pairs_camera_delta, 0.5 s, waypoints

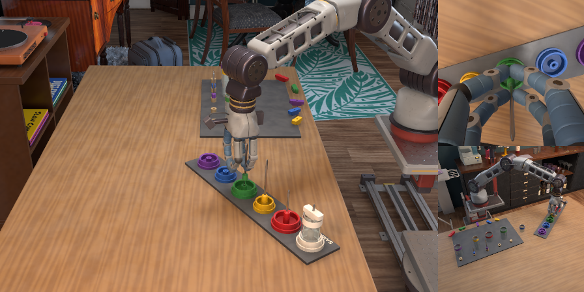R 47 44 1336, -4 87 49, -33 -47 82, 0, tips 18 -8 146, 18 5 146, -18 9 147, -18 -8 147. Base. Camera 772, 1 -88 -48

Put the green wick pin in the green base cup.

position x=+0 y=+10 z=+4 thumb thumb_x=+0 thumb_y=+3 thumb_z=-2 index index_x=+0 index_y=-3 index_z=-2 middle middle_x=+0 middle_y=-6 middle_z=-2 ring ring_x=+0 ring_y=+5 ring_z=-2 | base forward=+0 left=+0 turn_left=+0.0
